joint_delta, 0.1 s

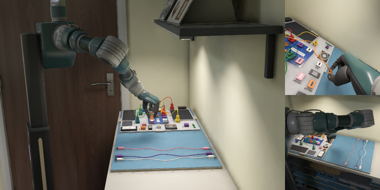R joints 74 74 -115 126 15 -60 109, 427 -260 103, 5 10 -99, 93 -38 1, 4, tips 15 33 124, 16 58 126, 7 45 63, -10 43 56, -22 42 51. Torso joints 855. Camera -222 -1780 593, 36 91 -23, 93 -37 -3

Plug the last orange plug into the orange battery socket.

R457538505530416566587496t502517494i503483493m500500500r500500500l500500500
